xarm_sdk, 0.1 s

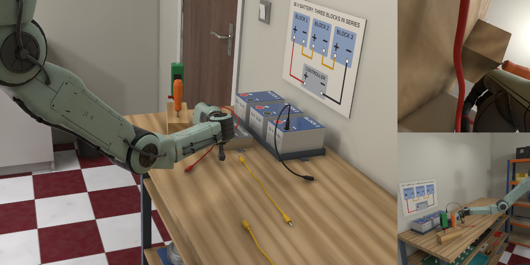R 509 720 909, 52 82 -24, -85 53 0, 0, tips 22 42 129, 25 67 131, 8 55 75, -14 52 67. Base. Camera 375 -802 1530, 4 91 -40, 100 -3 4
arm.set_servo_cartesian([508.6, 719.9, 908.6, -179.8, 76.1, -121.9])
arm.set_gripper_position(1)
arm.move_thumb(21.7, 41.7, 129.0)
arm.move_index(25.4, 67.2, 131.2)
arm.move_middle(8.4, 54.7, 75.4)
arm.move_ring(-13.5, 51.6, 67.1)
base.move(0.0, 0.0, 0.0)

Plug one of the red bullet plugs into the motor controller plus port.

arm.set_servo_cartesian([509.3, 720.8, 909.4, -179.5, 76.0, -121.8])
arm.set_gripper_position(10)
arm.move_thumb(21.6, 41.1, 129.0)
arm.move_index(25.5, 69.2, 131.2)
arm.move_middle(8.4, 54.6, 75.5)
arm.move_ring(-13.6, 51.5, 67.0)
